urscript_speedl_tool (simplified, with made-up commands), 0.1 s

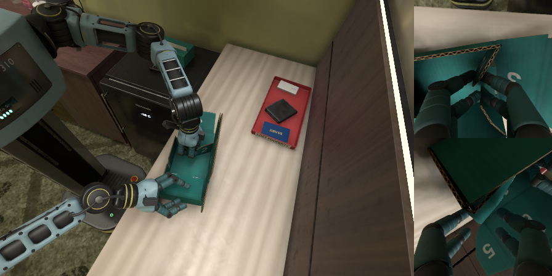R -50 591 180, 84 50 20, 15 -57 81, 41, tips 18 -29 131, 19 29 131, -19 29 131, -19 -29 131. L -28 636 354, 2 100 -2, 33 1 94, 0, tips 19 -2 127, 19 -17 130, -19 -9 127, -19 5 125. Base. Camera 1534, 4 84 54, 100 -4 0

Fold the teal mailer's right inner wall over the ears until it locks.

right: speedl(in_tool([0.020, 0.001, 0.017, 0.44, 0.04, -0.52]), a=5)
right: rq_move(168)
right: set_thumb([0.000, 0.000, 0.000])
right: set_index([0.000, -0.051, 0.000])
right: set_middle([0.000, -0.051, 0.001])
right: set_ring([0.000, 0.051, 0.001])
left: speedl(in_tool([0.000, 0.000, 0.000, 0.00, 0.00, 0.00]), a=5)
left: rq_move(255)
left: set_thumb([0.000, 0.000, 0.000])
left: set_index([0.000, 0.000, 0.000])
left: set_middle([0.000, 0.000, 0.000])
left: set_ring([0.000, 0.000, 0.000])
set_base([0.000, 0.000, 0.00])
